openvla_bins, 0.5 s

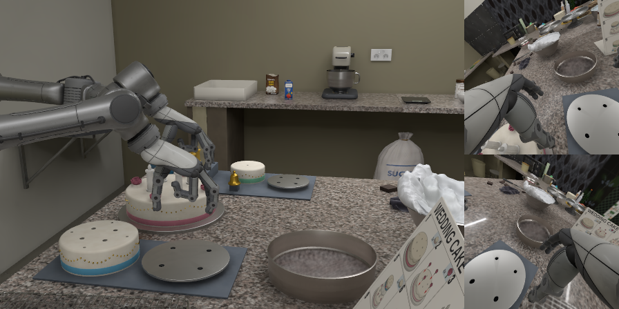R -99 100 1001, 1 92 40, 100 2 -7, 89, tips 10 -1 134, 26 104 136, 7 104 135, -11 44 71. L -113 26 1202, 3 99 13, -98 5 -20, 89, tips 10 2 134, 26 -104 135, 7 -104 135, -11 -43 71. Base. Camera 547, -1 -96 -26

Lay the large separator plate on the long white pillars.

128 128 128 128 128 128 218 128 128 128 128 128 128 128 128 128 128 128 128 128 128 128 128 128 128 219 128 128 128 128 128 128 128 128 128 128 128 128 125 97 132
